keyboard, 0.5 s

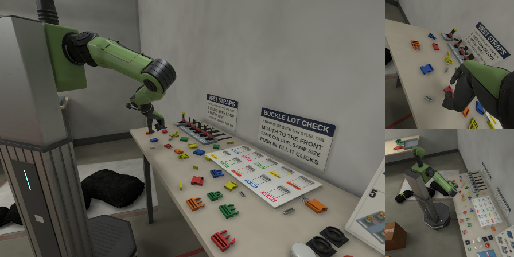R -193 349 956, 6 100 -5, 50 2 87, 10, tips 18 29 107, 18 65 108, 7 43 74, -10 40 66. Base. Camera 439, 0 32 95, 100 -1 0

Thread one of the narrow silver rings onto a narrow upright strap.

> a12 s9 k1 q1 j2
